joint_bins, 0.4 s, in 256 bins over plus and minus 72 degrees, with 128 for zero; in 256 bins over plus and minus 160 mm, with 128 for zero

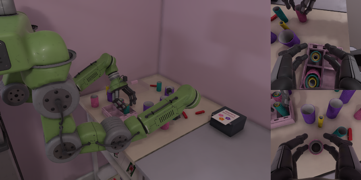R joints 10 -2 68 46 88 -129 64, 576 -124 66, 17 62 -76, 96 -26 0, 41, tips 18 -29 147, 18 28 146, -18 29 146, -18 -30 146. L joints 2 -27 82 60 91 -133 69, 476 48 72, 8 -64 -77, -99 -12 0, 46, tips 18 31 146, 18 -31 146, -18 -31 146, -18 31 147. Torso joints 579. Base. Camera -31 -724 654, 51 72 -47, 81 -58 1

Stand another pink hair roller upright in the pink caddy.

128 128 129 128 128 127 129 79 128 125 129 128 132 130 128 132 129 128 124 129 128 127 131 127 129 126 131 93 128 128 128 128 128 128 128 128 128 128 128 128 128 128 128 128
